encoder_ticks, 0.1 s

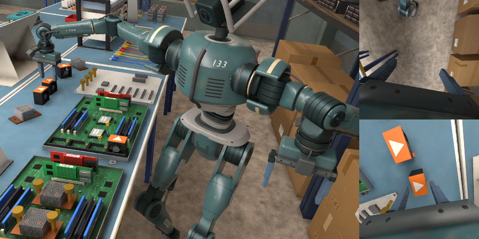R joints 82 107 -93 67 -84 80 -63, 199 -738 71, 1 -1 -100, 39 -92 1, 54. L joints 99 85 -78 114 -80 109 -134, 351 408 219, 0 0 -100, -26 97 0, 110. Torso joints 369. Base. Camera 962 453 679, -74 -45 -50, -57 81 12
2983,3260,986,2815,1095,2962,1333,54,3174,3011,1159,3340,1134,3285,519,110,369,0,0,2048

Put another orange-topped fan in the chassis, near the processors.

2979,3256,960,2815,1108,2933,1331,54,3174,3010,1159,3340,1134,3284,519,110,369,0,0,2048
